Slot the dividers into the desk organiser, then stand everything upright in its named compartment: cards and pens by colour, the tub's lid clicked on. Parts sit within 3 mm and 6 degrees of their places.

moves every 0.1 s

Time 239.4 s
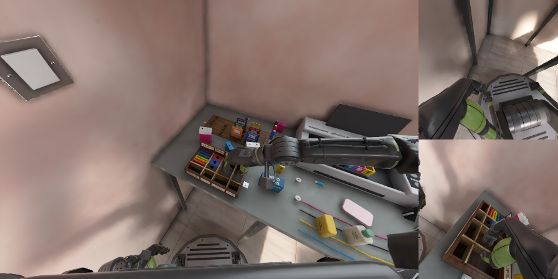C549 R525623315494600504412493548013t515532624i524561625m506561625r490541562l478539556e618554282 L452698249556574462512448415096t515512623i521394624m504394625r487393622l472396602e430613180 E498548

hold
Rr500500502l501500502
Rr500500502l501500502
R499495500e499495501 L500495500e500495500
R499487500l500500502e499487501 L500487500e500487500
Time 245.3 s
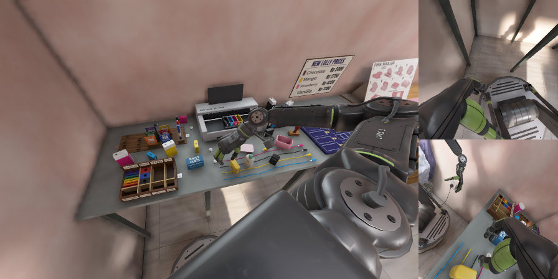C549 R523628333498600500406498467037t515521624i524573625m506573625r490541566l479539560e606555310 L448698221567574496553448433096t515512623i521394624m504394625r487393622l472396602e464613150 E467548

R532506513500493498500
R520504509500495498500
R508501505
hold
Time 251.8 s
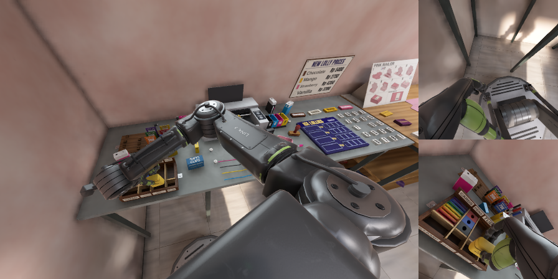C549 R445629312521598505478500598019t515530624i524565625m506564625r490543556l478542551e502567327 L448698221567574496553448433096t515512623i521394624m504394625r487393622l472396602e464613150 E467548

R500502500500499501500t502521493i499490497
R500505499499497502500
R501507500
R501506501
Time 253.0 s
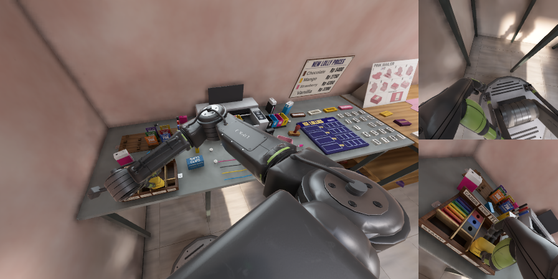C549 R444636312513599503475500597020t515530624i523565625m506564625r490543556l478542551e505571327 L448698221567574496553448433096t515512623i521394624m504394625r487393622l472396602e464613150 E467548

R509508501497500513500
R509509501497500513500t502521493i499490497e523506510
R506509501498500508500
R503510501
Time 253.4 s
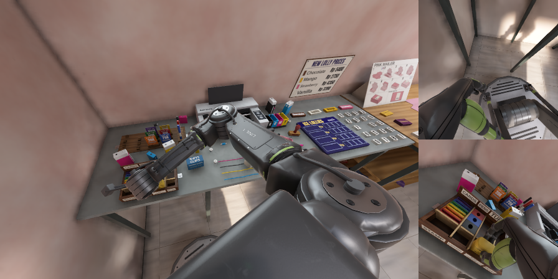C549 R446640312499600500475500597020t515530624i523565625m506564625r490543556l478542551e513574331 L448698221567574496553448433096t515512623i521394624m504394625r487393622l472396602e464613150 E467548

R501507500
hold
hold
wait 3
R502499500
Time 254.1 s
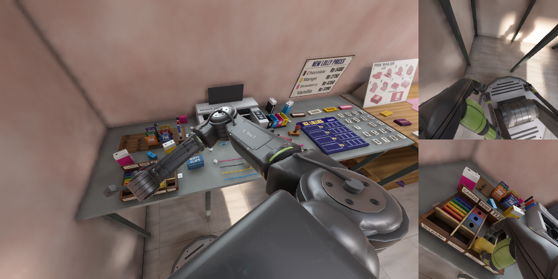C549 R446642312499600500475500597020t515530624i523565625m506564625r490543556l478542551e513575331 L448698221567574496553448433096t515512623i521394624m504394625r487393622l472396602e464613150 E467548

hold
hold
hold
R501500501t501512496i500494498m500494498
Rt500501500i500499500m500499500
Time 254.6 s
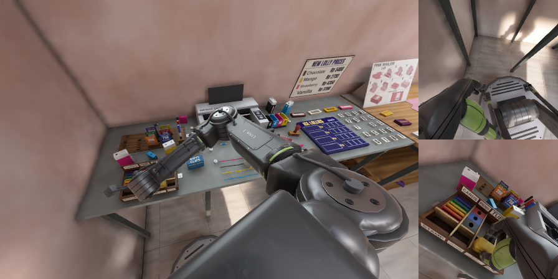C549 R446642313499600500475500597020t515529624i523565625m506564625r490543556l478542551e514575331 L448698221567574496553448433096t515512623i521394624m504394625r487393622l472396602e464613150 E467548

R501500500t500498500i500502500m500502500
R501498500t500497500i499504500m500504500
R501490500
R503481501500501500500t500498500i500502500
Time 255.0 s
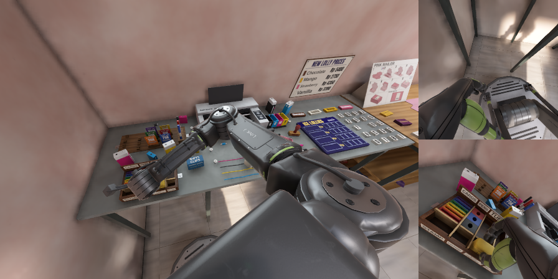C549 R446639313499600500475500597027t515526624i523568625m506568625r490543556l478542551e514574331 L448698221567574496553448433096t515512623i521394624m504394625r487393622l472396602e464613150 E467548

R510474504500502500500t500498500m500501500r500499502l500499501
R519470508500504500500t500495500i501504500m500505500r500498506l501498505
R530474513500506500500r500499504l500498504e525482513
R537481517500507500500r500499507l500499506
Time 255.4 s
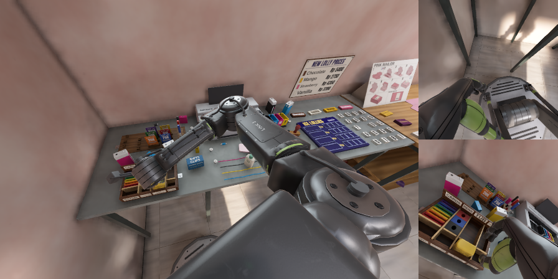C549 R456628317498600500482500598036t514522624i524572625m506573625r490541560l478540555e521568335 L448698221567574496553448433096t515512623i521394624m504394625r487393622l472396602e464613150 E467548

R542488519500508500500l500499504
R544493519500509500500t501499500r500499504l501499504
R540497518500509499500r500500502
R534499515500507499500e533495504
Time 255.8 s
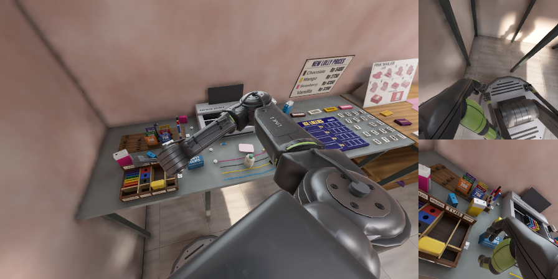C549 R473626324499600500495500600037t515521624i524573625m506573625r490540566l479539560e537566339 L448698221567574496553448433096t515512623i521394624m504394625r487393622l472396602e464613150 E467548

R526500511500505500500
R521500509500504500500
R528501512500506499500
R538501515500508499500
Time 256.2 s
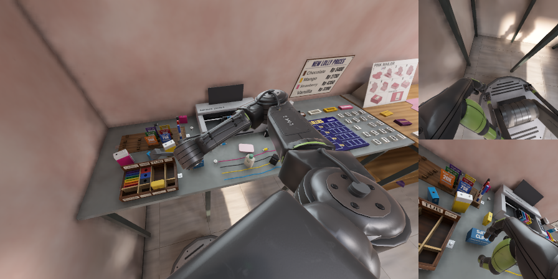C549 R485626329499600500503500600037t515521624i524573625m506573625r490540566l479539560e549565339 L448698221567574496553448433096t515512623i521394624m504394625r487393622l472396602e464613150 E467548

R547501517500510500500e548495494
R551501517500510500500e552492490
R552501517500510500500e553492485
R551501515500510499500e552492482
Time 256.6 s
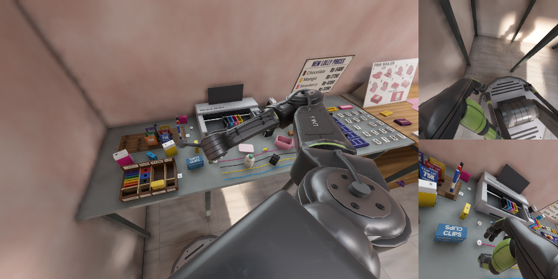C549 R507627336499600500518500598037t515521624i524573625m506573625r490540566l479539560e571562335 L448698221567574496553448433096t515512623i521394624m504394625r487393622l472396602e464613150 E467548

R551501513500510499500
R551501512500511500500
R552502510500511500500
R553501510500510499500
